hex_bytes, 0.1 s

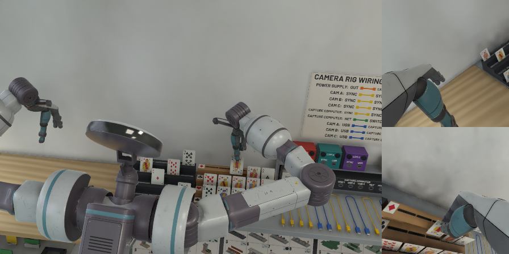R 249 939 1649, 3 98 -19, 35 17 92, 0, tips 21 49 153, 25 66 155, 9 54 87. L -562 812 1586, 0 100 0, -20 0 -98, 119, tips 21 14 152, 30 -130 154, 6 -130 154. Camera 1117, 2 44 90, 100 -4 0

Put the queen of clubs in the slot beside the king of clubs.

7D6810842800800800FFF800800800800800800800800800800800800800800800000800800800800800800800800800
